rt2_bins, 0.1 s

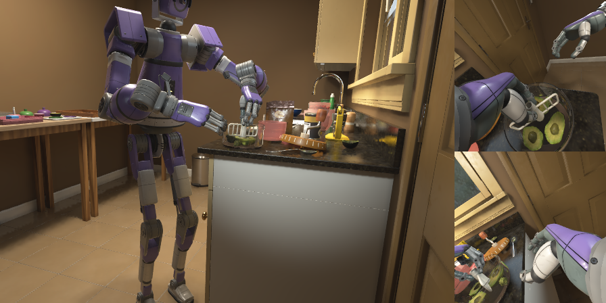R 519 -98 1004, -18 86 -47, 98 20 0, 48, tips 15 15 124, 21 79 126, 4 78 125, -12 79 121. L 446 92 998, -6 -17 -98, -97 25 2, 12, tips 14 -32 124, 24 -58 126, 6 -59 125, -10 -43 56. Base. Camera 1251 -650 1099, -76 63 -19, 63 78 4

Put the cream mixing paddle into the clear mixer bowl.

0 128 128 128 128 128 128 127 128 128 128 128 128 128 128 128 128 128 128 128 128 128 127 128 128 125 255 128 128 128 128 128 128 128 128 128 128 128 128 128 128 128
